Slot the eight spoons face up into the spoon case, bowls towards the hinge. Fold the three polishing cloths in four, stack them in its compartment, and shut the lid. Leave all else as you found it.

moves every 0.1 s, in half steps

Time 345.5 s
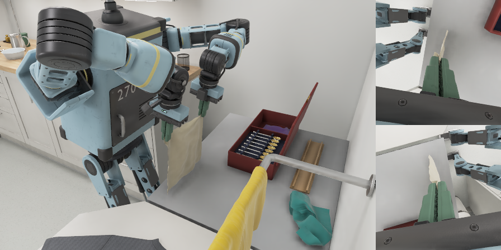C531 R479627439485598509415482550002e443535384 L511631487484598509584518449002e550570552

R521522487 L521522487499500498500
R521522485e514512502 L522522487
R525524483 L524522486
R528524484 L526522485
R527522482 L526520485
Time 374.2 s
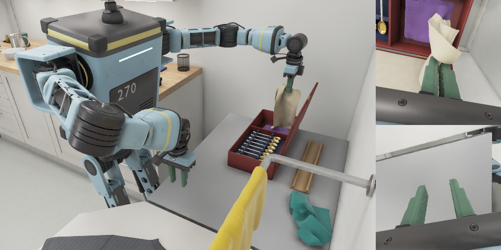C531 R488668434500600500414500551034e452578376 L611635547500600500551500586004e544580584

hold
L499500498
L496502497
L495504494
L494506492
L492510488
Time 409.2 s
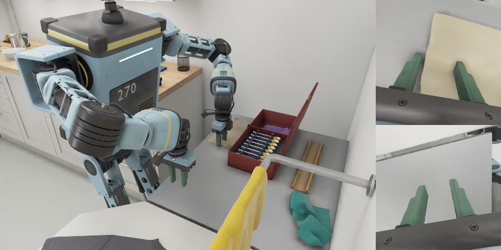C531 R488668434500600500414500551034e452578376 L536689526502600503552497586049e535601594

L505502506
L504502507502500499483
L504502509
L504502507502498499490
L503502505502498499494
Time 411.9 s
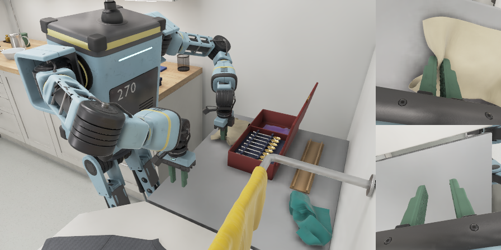C531 R488668434500600500414500551034e452578376 L539686531504600507551492586007e534598596

L503476501493500504500
L502474504494500505500
L502474504496500504500
L504472503495500503500
L505468506495500503500
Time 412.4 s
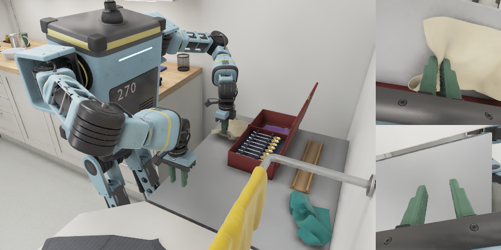C531 R488668434500600500414500551034e452578376 L540679532501600502551498586007e532594601

L507464510
L508460512498500501500
L508456512
L509454513
L510452515
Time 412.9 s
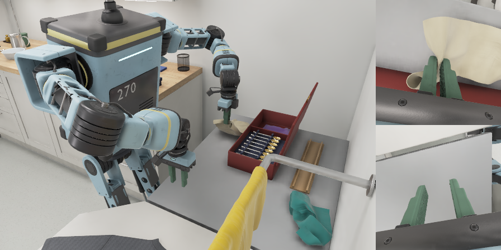C531 R488668434500600500414500551034e452578376 L542668535500600500551500586007e528588607

L512452514
L512452514
L510452515
L510452515
L513452516
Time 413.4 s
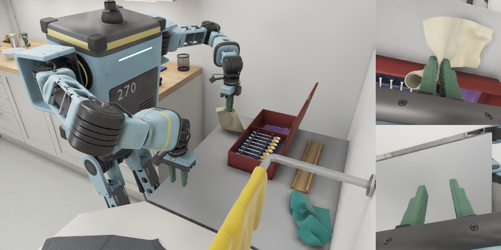C531 R488668434500600500414500551034e452578376 L545653540500600500551500586007e524583612

L513452516
L514452515
L514454515
L515456517
L516454519
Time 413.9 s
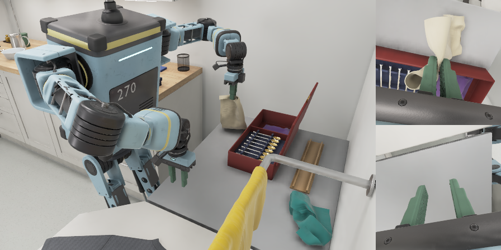C531 R488668434500600500414500551034e452578376 L549640544500600500551500586007e521579615

L517454521
L516454519
L515454517
L516456519
L519458515
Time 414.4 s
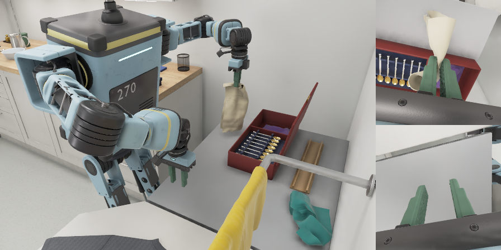C531 R488668434500600500414500551034e452578376 L553628549500600500551500586007e518577618

L519462511
L523464506
L525468501
L528470497
L529474495
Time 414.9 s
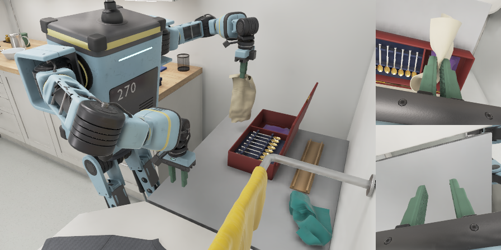C531 R488668434500600500414500551034e452578376 L560617551500600500551500586007e520576616

L530476492
L530478492
L530482489
L532484488e520490481
L531488487e522494478
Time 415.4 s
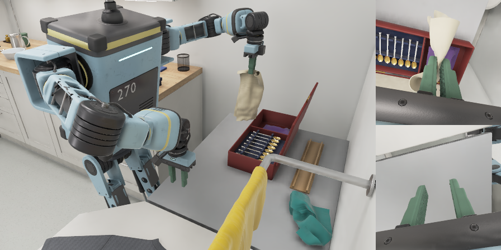C531 R488668434500600500414500551034e452578376 L568612548500600500551500586007e526575610

L530492485e521498479
L531500482
L533500481
L532508479
L532506479
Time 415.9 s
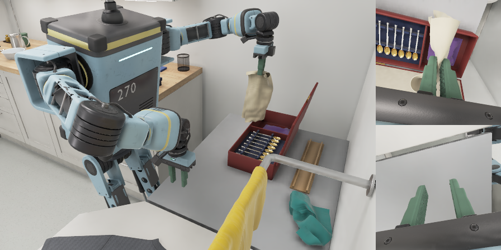C531 R488668434500600500414500551034e452578376 L577612543500600500551500586007e532575603

L533504481
L535504480
L534504479
L532504479
L531504482
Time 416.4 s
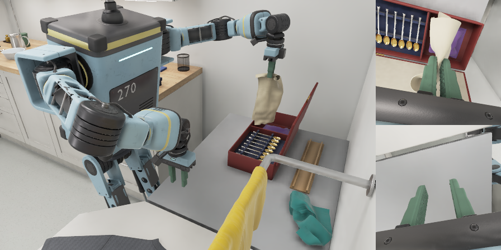C531 R488668434500600500414500551034e452578376 L586613537500600500551500586007e538576595

L530504483
L525504483
L521502487
L514502493
L508500494
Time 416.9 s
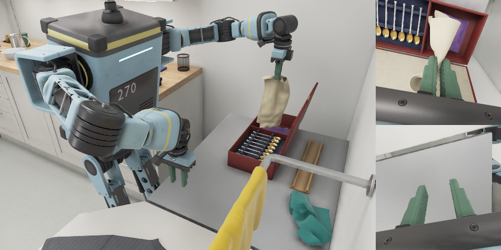C531 R488668434500600500414500551034e452578376 L592614534500600500551500586007e541576589

L504500496
L502500499
hold
hold
hold
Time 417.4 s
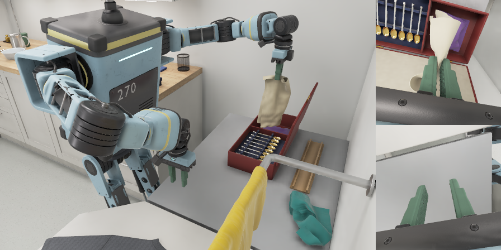C531 R488668434500600500414500551034e452578376 L593614534500600500551500586007e542576589

hold
hold
hold
hold
hold
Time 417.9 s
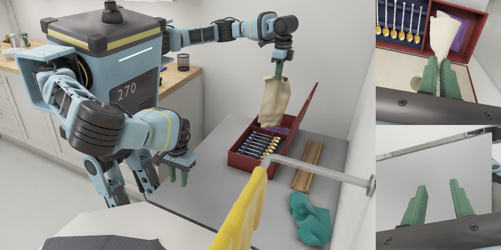C531 R488668434500600500414500551034e452578376 L593614534500600500551500586007e542576589

hold
hold
hold
hold
hold
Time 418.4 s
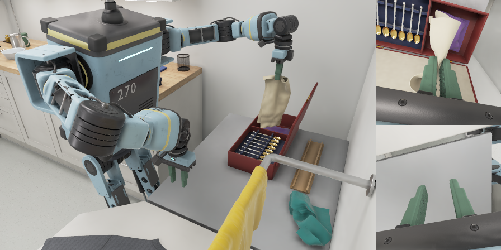C531 R488668434500600500414500551034e452578376 L593614534500600500551500586007e542576589

hold
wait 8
L500500500500502500500
hold
L500502500500504500500
L502502499500506500500
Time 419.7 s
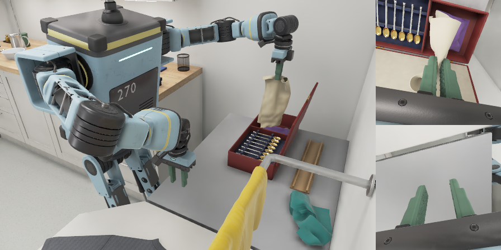C531 R488668434500600500414500551034e452578376 L593614534500600500553500585007e542576589

L501502497500508500500
L501502497500510500500
L501502497500512500500
L503504496500514500500
L503504496500516500500
